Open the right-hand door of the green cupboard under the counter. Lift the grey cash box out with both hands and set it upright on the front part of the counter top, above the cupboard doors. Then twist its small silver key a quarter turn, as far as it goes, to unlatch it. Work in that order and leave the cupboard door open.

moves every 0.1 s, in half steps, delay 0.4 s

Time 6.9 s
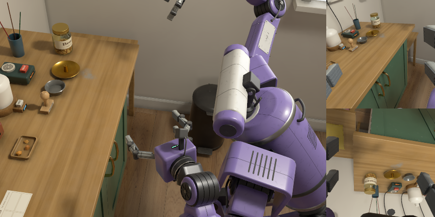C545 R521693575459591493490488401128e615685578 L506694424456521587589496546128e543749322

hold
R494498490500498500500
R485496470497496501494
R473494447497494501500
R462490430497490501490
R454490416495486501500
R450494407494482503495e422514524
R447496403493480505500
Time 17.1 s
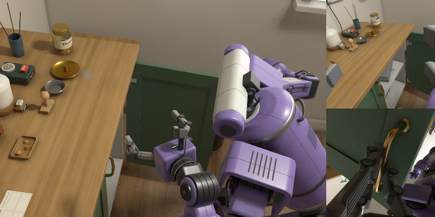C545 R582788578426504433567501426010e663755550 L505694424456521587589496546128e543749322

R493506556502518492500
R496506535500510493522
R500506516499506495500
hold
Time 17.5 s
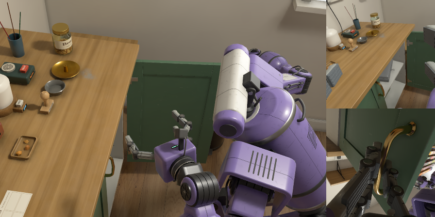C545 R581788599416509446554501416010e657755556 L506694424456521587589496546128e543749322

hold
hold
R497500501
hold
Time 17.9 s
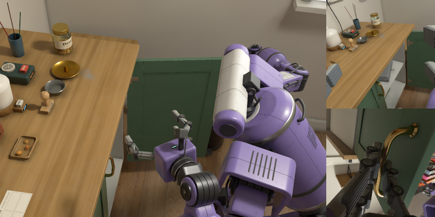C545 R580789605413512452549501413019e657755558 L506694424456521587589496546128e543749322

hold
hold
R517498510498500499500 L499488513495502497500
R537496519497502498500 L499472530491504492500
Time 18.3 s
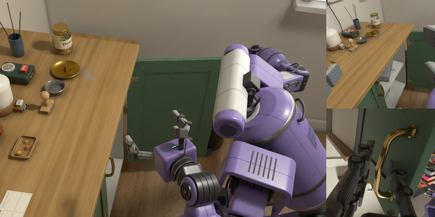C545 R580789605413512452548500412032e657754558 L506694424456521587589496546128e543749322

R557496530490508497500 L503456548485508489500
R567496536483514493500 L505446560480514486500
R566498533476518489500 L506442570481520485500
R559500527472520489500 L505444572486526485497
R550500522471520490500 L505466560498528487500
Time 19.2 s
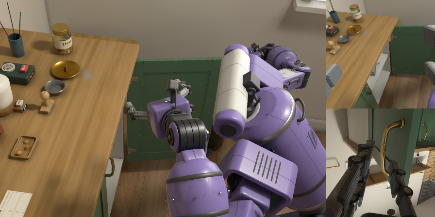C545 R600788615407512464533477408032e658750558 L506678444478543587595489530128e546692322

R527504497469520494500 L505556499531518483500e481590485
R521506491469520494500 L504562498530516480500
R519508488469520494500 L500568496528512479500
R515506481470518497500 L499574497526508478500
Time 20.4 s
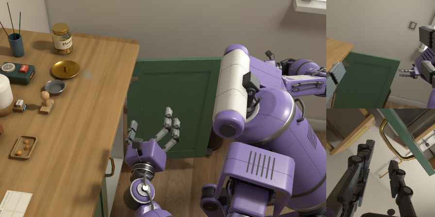C545 R613792606401514499489417445032e678739532 L507716450510484598583447483119e545752322

R454516416465512496520 L484590539503474474497
R442518416465512496500 L483584541501470478500
R433518420464510498531 L482580540500470479496
R424520431466510499500 L482576540498468480500
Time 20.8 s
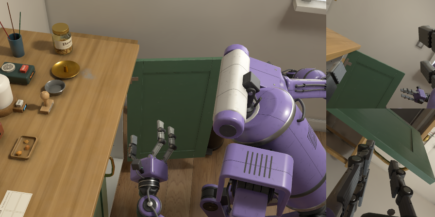C545 R608795590402517507482406470032e683732519 L504737458491473596572432487119e553772329

R415520442466510499518 L483572541495468481500
R408518455464510498500 L484568539492468482500
R403518465464510498513 L484566537489468482500e524552560
R398518476466512499500 L485560535488468484500e522550566
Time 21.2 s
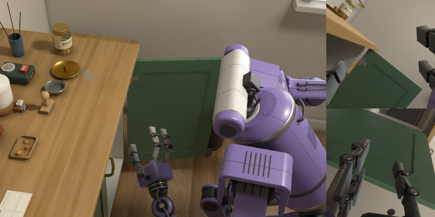C545 R595799572403522511478402499063e685728511 L501756467466474590560420500115e561788340

R396516484466512499511 L487556534487468483497e519546568
R395514490465512501500 L488550532484470484500e512542571
R396514493465512501510 L489548531481472485500e508538574
R396512493466512499500 L489546528479474484500
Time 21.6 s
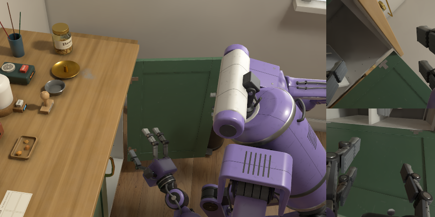C545 R574803563404526513479406527084e683733517 L497771476442485580547414518115e567800354

R394510492467514497509 L490542526480474482500
R393508489467514497500 L491538525479476481500
R395508486466512499508 L489536524477478480500
R397506483467512497500 L488534521475480479500
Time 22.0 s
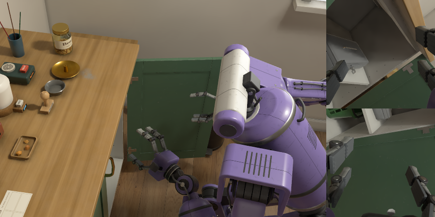C545 R551806560406529515483417553101e677748528 L495782483424502565530413538112e570809371

R397504478467514497500 L486532520476484477497
R399502472465514496500e406612495 L484530516477486475500
R404502466466514495500e399606488 L480526514476488473500
R414500465469512494500e399592484 L480522511478492474495
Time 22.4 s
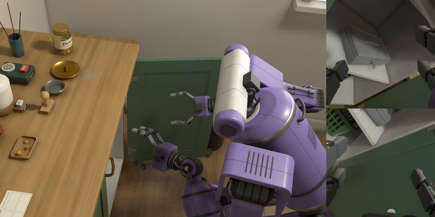C545 R530808558407534516488432572115e667764534 L492790488416521550512417554112e570813385

R426500464473510494500e405576480 L480518507483494477500
R445500471481508496500e426552485 L482512503489498482500
R463500481488506498500e449532489 L486508501494500487500
R483500490 L491502499497500494500
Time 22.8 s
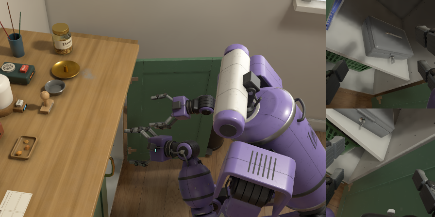C545 R505809550411542516496456590116e641793533 L488797492418547534488430570107e563814408

R495500497498500499500
hold
hold
R495500501495504501500 L494502503500496500500
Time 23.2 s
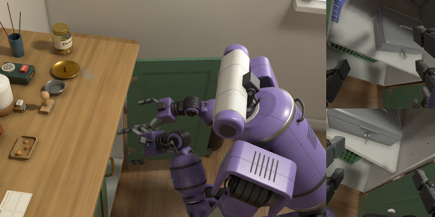C545 R494809545413546515500469595116e629801530 L485799493424559528479437575107e559813414

R488500505486508504500 L486506508500494500500
R479500509481512505500 L480508511503492499500
R473498510478514506500 L476508514503490499500
R468498512475516507500 L469508517502488501500
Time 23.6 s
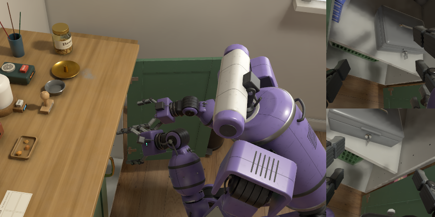C545 R494809545413547515500470595116e628802529 L484800493424559528479438575107e559813415

R467500513473516507500 L464510519502488501500
R464500514473516507500 L461514519503486499500
R463500513473518507500 L460514521503486499500
R460500514473518507500 L458514522503486499500
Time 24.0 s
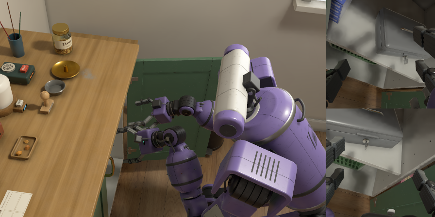C545 R489809547413546516510485598116e621807524 L479801496423559523473437573107e557812420

R459502516474516506500 L458512522503486499500
R458500517474516508500 L459514520503488499500
R455500518474516508500 L459514520503488502500
R451500518473516507500 L457512519503488502500
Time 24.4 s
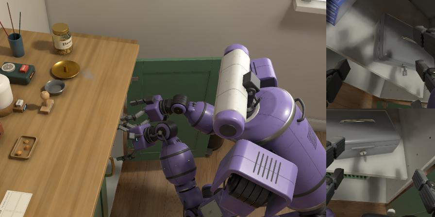C545 R480809550412544518523508597116e610811518 L470804500421559516465436568107e554809427

R448502519473518507500 L456512521503488499500
R446502522474518508500 L457512519503488499500
R443502523474516508500 L458514517503490502500
R440502524473516507500 L461512517503492502500
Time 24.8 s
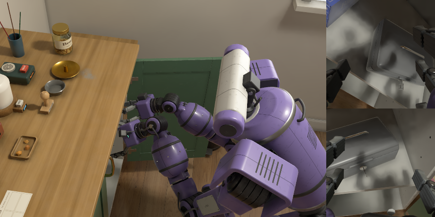C545 R470809553412543519534529589116e596814514 L461808505420559508458434563107e549805434

R436502523473516507500e420494479 L466510515503492499500
R435502525474516508500 L471508514503494499500
R438502524477514508500 L477506512502494501500
R451502521483510506500 L482504508
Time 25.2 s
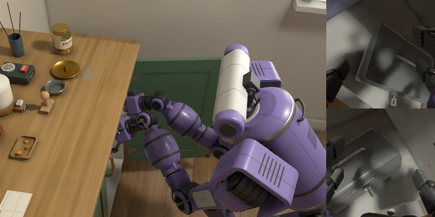C545 R457809558412542521542550576116e580814510 L451811509419559502453433558107e543800441

R466500515491508504500 L488504505500498500500
R484500507496504502500 L493502500
hold
hold
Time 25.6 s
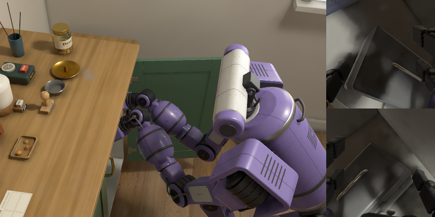C545 R443810563412541522546566560116e565812508 L445812512419559499450432554107e540797445

R500500500
R497500501 L498502499
R489506503499500497500 L488510498501500498500
R481512505 L475518495
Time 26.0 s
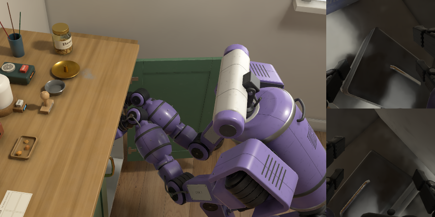C545 R440810565412540523546568557116e563811507 L443813512419559498449432554107e539796445

R472518509499500497500 L465526494500500496500
R468520512500500496500 L457530494500500496500
R464520511499502495500 L456532493500500496500
R465522510499502495500 L457532491500500496500
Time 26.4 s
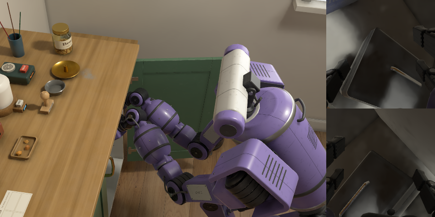C545 R438811565412542523547568557116e561811508 L441815511420560498449433553107e537795445

R466522508500500496500 L456530493500500496500
R470520504500500496500 L458528497502502497500
R483512493 L470518508502502497500
R494504483499500497500 L485508519
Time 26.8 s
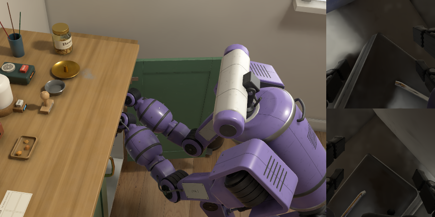C545 R430816568414545523550567556116e553808511 L431822510422562498446435553107e531792445

R502502480 L494500527
R505500480 L497500521
R515500469497498501500 L505500515
R527500460497498501500 L516500504504504500500
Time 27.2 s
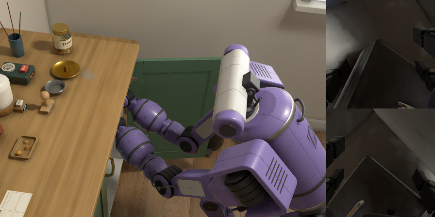C545 R426819567415547523551565556116e550806511 L424826511423564499445436553107e526788447

R541500452497498501500 L526500494507508500500
R550500445495498501500 L528498488507508500500
R548500449495498501500 L527498490507504500500
R537500459 L521498491507502500500
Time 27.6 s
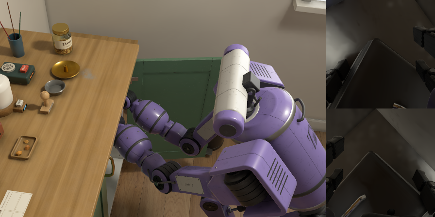C545 R430819564415547522550564558117e555808509 L424827511423564497446437556107e525786448

R516500488 L515498490
R498502515496500500500e492498507 L509498484503494499500
R482510520497494494500 L503500479
R470516508496486486500 L500502477502494501500
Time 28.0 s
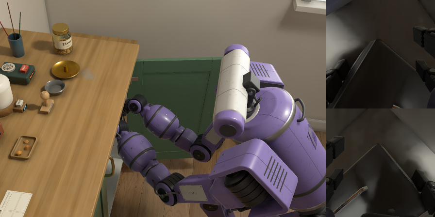C545 R440819557414547519548564560117e563812506 L427827506423564503449436558107e529792442

R465518496497482485500 L499500486
R465520494499482486500 L500500496
R466520492499482486500
R467518490497482485500
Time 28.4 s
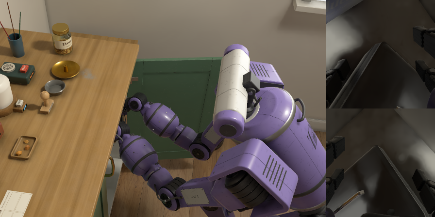C545 R438821558415552513548563561116e561811510 L429826502423564502448435555107e532796438

R472514493498484487500
R481510496499488490500
R492506498
hold
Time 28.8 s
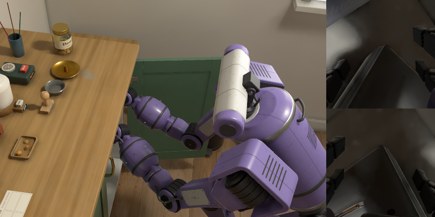C545 R430826556421561500546558567116e552806519 L429826501423564502447435555107e532796438

R500500500
R500500500
R501500498 L499500502
R501500491 L499500511499500497500
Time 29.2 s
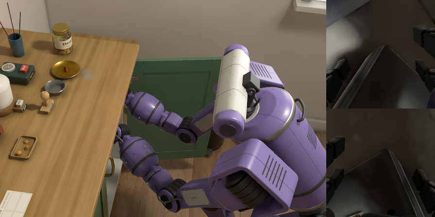C545 R427827556424565496544557569116e549803522 L429826501423564501447435555107e532796438

R500500484 L500500521
R500500479499500502500 L499500525
R500498479 L499498525
R498500476 L503498527500500500500
R497500468 L503498534
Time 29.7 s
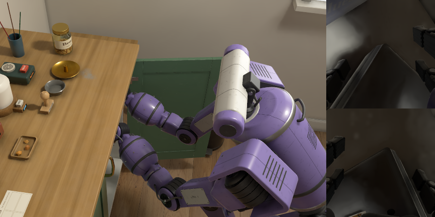C545 R427827554424565496545557569116e549804521 L429827504424565501447436555107e531795440

R497498468496500500500
L507496532
R495498469493502500508
R494498471491504499500 L506494529
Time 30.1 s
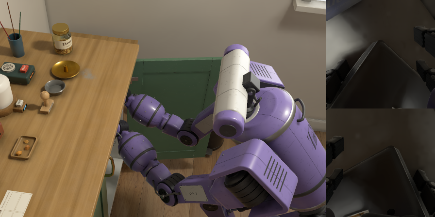C545 R428827553423564497543555571118e550805520 L428827505424565499446439558109e529792442

hold
hold
hold
R505484471 L516480525
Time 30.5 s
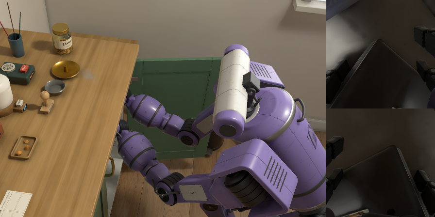C545 R428827553423564497542554573119e551805521 L428827506424565499447440560109e529792442

R519472471 L527468522
R541464468 L546456520
R561466466 L569456516511496501500
R576472463491504499500 L586464515
R586478462491506499500 L593468514509496501500
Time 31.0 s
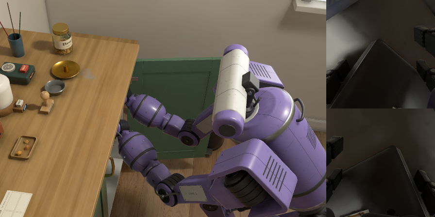C545 R430825552423564497543555572119e552806521 L430826505424565500447439560109e531794441

R593482463e568524461 L597472516
R594484464491506499500 L597476516509496501500
R594488464 L598480514509498501500
R594490464491506499500 L598482514509498501500
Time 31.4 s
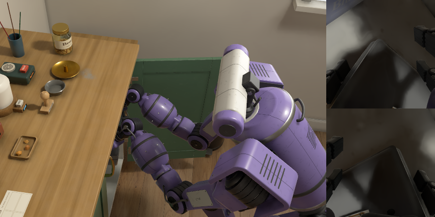C545 R447820550423564498544554572119e566811518 L447820503424565501448439560109e542802437

R593490466491508499500 L598484517509498501500
R594492469489508499500 L597486519509498501500
R596494470489510499500e576500447 L597486519510498499500
R596496470491510499500e577496443 L595488520510500499507
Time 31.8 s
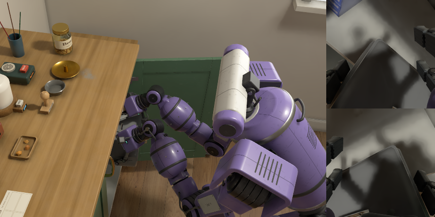C545 R469818548423564500545554571120e585814513 L468818501424565503450439561109e556808432

R586496471491510499500e572492447 L587490522510500499500
R574496476491510499500e561490450 L576490525510498499500
R554496478488510500500 L559490527510498499500
R536496477 L542490527510498499500
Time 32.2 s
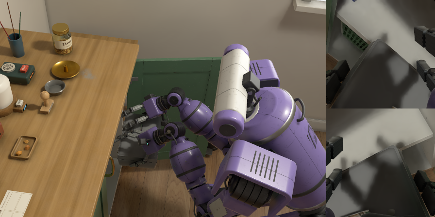C545 R491818547423564503548554569120e604814507 L488817501424564506453438563109e569811427

R515496474491506499500 L525490526
R501494475
hold
hold
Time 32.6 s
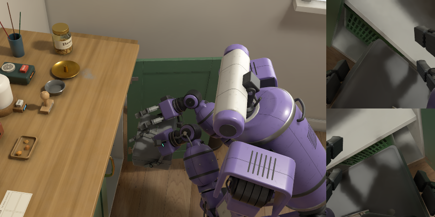C545 R505818548423564505550554567120e617811501 L500817501424564509455438565110e575813424

hold
R494490474e493498484 L506484522e515488527
R494480474e500488493 L506474522e519480527
R493470475490506501500e503478499 L507466525e515470527
R493464475e501470498 L505458524e513462526
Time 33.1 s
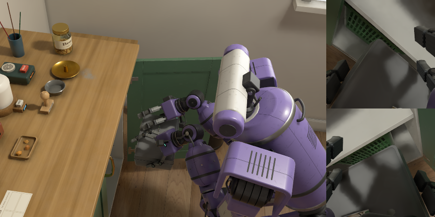C545 R505818548423564506550554568120e618811501 L501817501424564509455438565110e576813424

R494458474e499466497 L506452522e513456526
R494450474e498464499 L508444523e512454528
R494442474e495464501 L508438523e509452528
R493444475e494464499 L507442525e509452528
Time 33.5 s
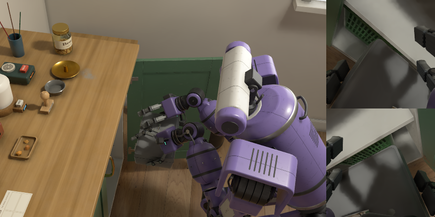C545 R505813548423564506550554567120e620806505 L501812501424564509456438565110e578808425

R493452475e493466492 L507448525e511452525
R494458474490504501500e494466487 L506452522e510454522
R494456474e494466487 L506450522510494499500e508454523
R494454474e493466489 L505448524e508454523
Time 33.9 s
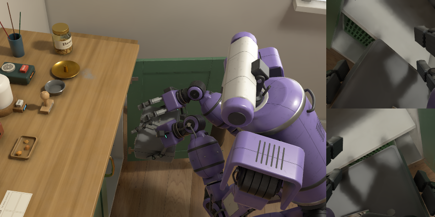C545 R505802548423564506550554567120e621797509 L501801501424564509456438565110e578798426

R496452475e492466491 L507448525e507454525
R494454474e491468488 L508450523e508456523
R494452474e491468488 L506450522e508456523
R494454474e491468488 L506450522e506454522
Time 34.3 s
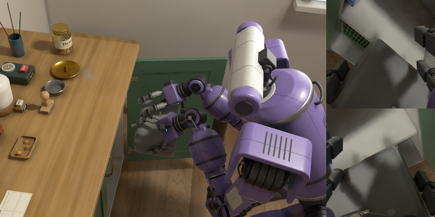C545 R505793548423563506550554567120e622788511 L500792501424564509456438565110e579789427

R494452474e491468488 L506448522e505454524
R494454474e491468488 L508450523e506454522
R494452474e491466488 L507448525e506454522
R494454474e492466486 L507450525e506452522
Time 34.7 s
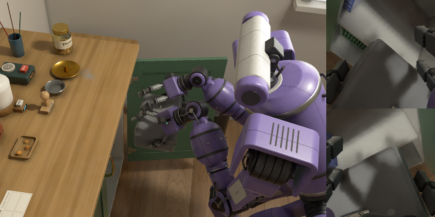C545 R505784548423563506550554567120e622780512 L500783501424564509456438565110e579781427

R494454474e492466486 L506448522e506452522
R494452474e492466486 L506446522e506452522
R496452475e493464484 L508446523e506450522
R496450475e493462484 L508446523510494499500e507450520
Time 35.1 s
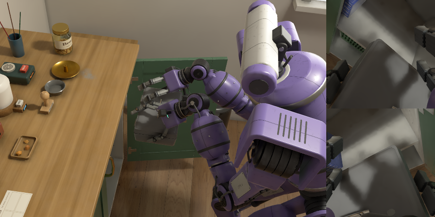C545 R505774548423563506550554567120e623771514 L500774501424564509456438565110e578771427

R494450474e492462486 L507446525e505448519
R494452474490504501500e493462484 L508448523e505448519
R494454474e493462484 L508450523510494499500e506448517
R496454475e493462484 L508450523e506448517
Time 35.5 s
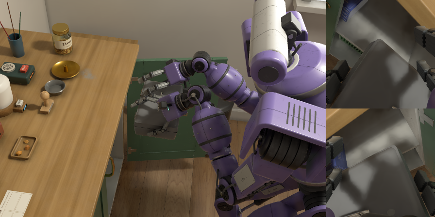C545 R505765548423563506550555567120e623761515 L500764501424564509456438565110e578762427

R496456475491506499500e495462485 L508450523e506446517
R497462473e496460484 L508458523e507446516
R497470473e498460480 L510466522e509446512
R499480474e498470480 L510474522511494497500e509458512
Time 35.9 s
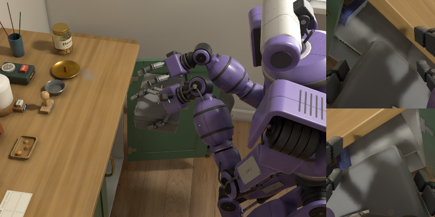C545 R504755548422563506549555567120e624752516 L500754501423563509456438565110e578751426

R499490474490504497500e495486485 L510486522509494496500e509476517
R500500472e494500487 L510494522
hold
L508488523
